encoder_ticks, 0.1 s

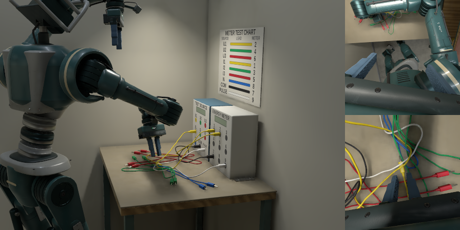R joints 60 27 -79 91 60 -109 170, 430 -176 50, -13 -37 -92, -95 32 0, 19. L joints 143 -4 -88 76 -33 92 -144, 257 -132 507, -8 -12 -99, -76 -63 14, 110. Torso joints 481. Base. Camera -770 -1243 520, 76 62 -19, 63 -77 1
2731,2359,1147,3081,2727,804,3982,19,3670,1999,1045,2911,1671,3097,408,110,481,0,0,2048

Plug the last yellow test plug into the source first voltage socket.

2715,2349,1138,3054,2710,827,3974,19,3670,1999,1045,2911,1671,3097,408,110,481,0,0,2048
